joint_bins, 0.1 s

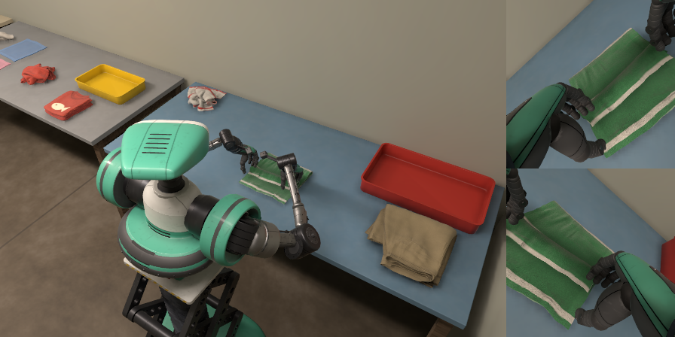R joints 47 25 -46 90 31 -76 37, 568 -81 83, -11 7 -99, 99 12 -10, 49, tips 15 14 125, 21 78 126, 4 79 126, -13 79 121, -28 82 109. L joints 44 27 -42 93 32 -75 33, 564 104 81, -10 -7 -99, -98 15 9, 49, tips 15 -15 124, 21 -79 125, 4 -79 125, -13 -79 122, -28 -80 109. Torso joints 276. Base. Camera -497 -650 1296, 60 41 -68, 55 -84 -3

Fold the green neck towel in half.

130 124 127 119 123 136 129 109 128 134 127 128 124 127 128 125 127 128 128 128 128 128 128 129 124 128 121 123 135 130 108 128 127 128 128 128 128 128 129 128 128 128 128 128 128 128 128 128 128 128
